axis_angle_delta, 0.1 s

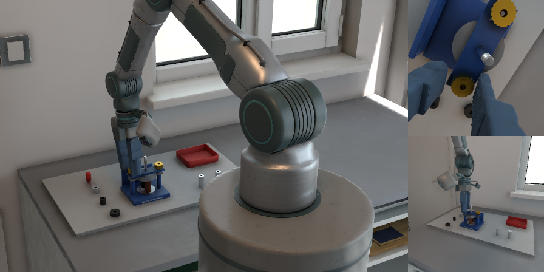R 596 77 107, -13 -4 -99, -97 -21 13, 32. Base. Camera -915 680 977, 80 -43 -43, -47 -88 1

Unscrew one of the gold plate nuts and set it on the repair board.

position: 0.0 0.7 0.0; rotation: 0.02 0.01 -1.00 29.5; gripper: 3.3
base: 0.0 0.0 0.0
